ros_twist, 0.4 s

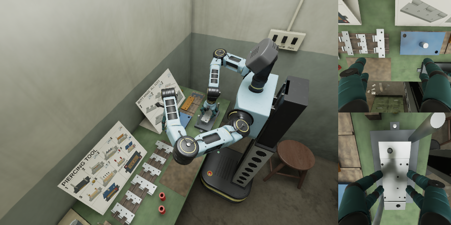R 280 -43 76, 4 -4 -100, -100 1 -4, 45, tips 19 -30 130, 19 31 131, -19 31 131, -19 -30 131. L 424 236 221, 0 0 -100, 0 -100 0, 112, tips 19 66 131, 19 -66 131, -19 -66 131, -19 66 131. Base. Camera 84 742 1002, 37 -54 -75, -87 -49 -8

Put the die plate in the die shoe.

right_twist: {linear: {x: 0.002, y: -0.001, z: 0.017}, angular: {x: 0.07, y: 0.06, z: 0.02}}
right_gripper: {position: 0.030}
right_thumb: {thumb_x: 0.000, thumb_y: 0.000, thumb_z: 0.000}
right_index: {index_x: 0.000, index_y: 0.000, index_z: 0.000}
right_middle: {middle_x: 0.000, middle_y: 0.000, middle_z: 0.000}
right_ring: {ring_x: 0.000, ring_y: 0.000, ring_z: 0.000}
left_twist: {linear: {x: 0.000, y: -0.001, z: 0.000}, angular: {x: 0.00, y: 0.00, z: 0.00}}
left_gripper: {position: 0.112}
left_thumb: {thumb_x: 0.000, thumb_y: 0.000, thumb_z: 0.000}
left_index: {index_x: 0.000, index_y: 0.000, index_z: 0.000}
left_middle: {middle_x: 0.000, middle_y: 0.000, middle_z: 0.000}
left_ring: {ring_x: 0.000, ring_y: 0.000, ring_z: 0.000}
cmd_vel: {linear: {x: 0.000, y: 0.000}, angular: {z: 0.000}}
